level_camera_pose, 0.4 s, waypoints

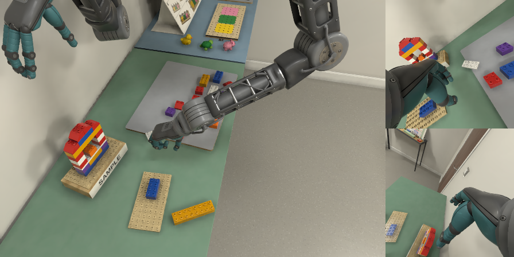R -290 325 466, 0 100 0, -47 0 -88, 96, tips 15 -12 123, 21 106 124, 4 106 125, -13 107 122. L -88 727 534, -1 100 -1, 98 0 -21, 39, tips 15 -20 124, 24 -74 126, 7 -73 125, -10 -40 66. Base. Camera 800, 0 77 64, 100 0 0
R428581367500600500453500412096t500500500i500500500m500500500r500500500 L478682384499600499598500479039t500500500i500500500m500500500r500500500 B500500500

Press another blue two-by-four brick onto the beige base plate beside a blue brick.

L491682423500600499595500467039m500499500
